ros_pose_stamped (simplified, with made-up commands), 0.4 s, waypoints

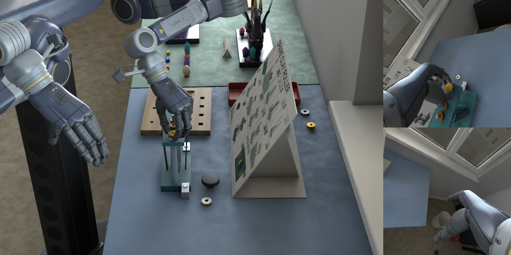R 361 -471 386, 0 0 -100, 100 0 0, 96, tips 15 -12 123, 21 106 124, 4 106 125, -13 107 122, -28 104 102. L 362 -97 183, 0 0 -100, -96 28 0, 21, tips 16 -28 124, 23 -64 125, 7 -64 125, -10 -40 65, -21 -39 59. Base. Camera 1014 -1256 1100, -38 73 -56, 90 44 -3
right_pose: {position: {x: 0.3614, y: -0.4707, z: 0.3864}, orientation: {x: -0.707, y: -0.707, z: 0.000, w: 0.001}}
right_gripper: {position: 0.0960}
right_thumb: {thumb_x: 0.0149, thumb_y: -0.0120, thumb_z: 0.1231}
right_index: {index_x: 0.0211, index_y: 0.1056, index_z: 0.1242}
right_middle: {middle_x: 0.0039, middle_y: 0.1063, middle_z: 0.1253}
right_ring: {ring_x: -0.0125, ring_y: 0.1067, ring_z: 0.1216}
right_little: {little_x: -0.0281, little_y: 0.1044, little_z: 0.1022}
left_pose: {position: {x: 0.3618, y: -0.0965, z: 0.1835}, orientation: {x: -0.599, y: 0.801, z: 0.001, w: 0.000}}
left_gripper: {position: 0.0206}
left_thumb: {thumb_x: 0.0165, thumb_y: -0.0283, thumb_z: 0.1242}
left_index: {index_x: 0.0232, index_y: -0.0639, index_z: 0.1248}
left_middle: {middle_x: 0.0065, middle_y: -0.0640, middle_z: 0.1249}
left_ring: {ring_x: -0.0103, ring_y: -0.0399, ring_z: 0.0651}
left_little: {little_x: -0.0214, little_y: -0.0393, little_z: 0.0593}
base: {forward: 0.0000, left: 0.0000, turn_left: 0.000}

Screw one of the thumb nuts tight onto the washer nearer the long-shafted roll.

right_pose: {position: {x: 0.3617, y: -0.4709, z: 0.3862}, orientation: {x: -0.707, y: -0.707, z: 0.000, w: 0.002}}
left_pose: {position: {x: 0.3610, y: -0.0959, z: 0.1835}, orientation: {x: -0.253, y: 0.967, z: 0.006, w: -0.002}}
left_gripper: {position: 0.0035}
left_thumb: {thumb_x: 0.0155, thumb_y: -0.0433, thumb_z: 0.1191}
left_index: {index_x: 0.0223, index_y: -0.0560, index_z: 0.1227}
left_middle: {middle_x: 0.0055, middle_y: -0.0562, middle_z: 0.1222}
left_ring: {ring_x: -0.0102, ring_y: -0.0401, ring_z: 0.0609}
left_little: {little_x: -0.0201, little_y: -0.0394, little_z: 0.0545}
